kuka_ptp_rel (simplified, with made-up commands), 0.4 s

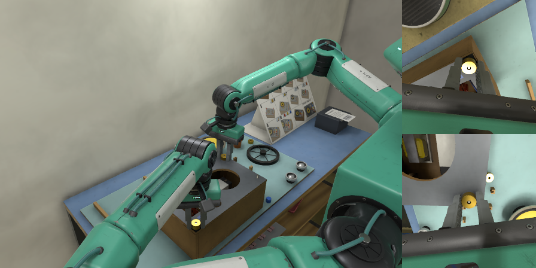R joints 109 18 -107 98 -73 77 -26, 551 -6 141, 0 0 -100, 98 20 0, 23. L joints 102 64 -94 135 98 -91 32, 403 262 142, 0 0 -100, 63 78 0, 23. Torso joints 546. Base. Camera 15 618 716, 62 -59 -51, -69 -72 0

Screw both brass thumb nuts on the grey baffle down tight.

R: PTP_REL {A1 3.05, A2 -1.01, A3 -3.77, A4 0.00, A5 2.87, A6 -3.04, A7 38.20}
R: GRIP(0.0)
L: PTP_REL {A1 -0.83, A2 0.08, A3 1.01, A4 0.03, A5 -0.09, A6 -0.35, A7 -39.42}
L: GRIP(0.3)
